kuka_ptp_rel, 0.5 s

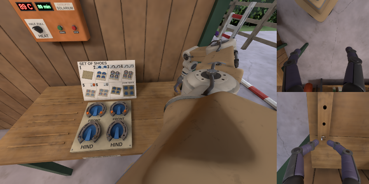R joints 80 99 -111 61 -63 16 18, 108 -733 62, 0 0 -100, 79 61 0, 22, tips 0 -19 146, 0 19 146. L joints 100 49 -117 123 -70 -6 111, 306 313 97, 0 0 -100, -63 77 0, 126, tips 0 74 147, 0 -73 147. Torso joints 539. Base. Head -56 44. Camera 62 -70 612, 40 -60 -70, -83 -56 0

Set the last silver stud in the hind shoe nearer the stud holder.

R: PTP_REL {A1 0.09, A2 0.22, A3 0.04, A4 0.87, A5 0.09, A6 -0.43, A7 0.55}
R: GRIP(22.0)
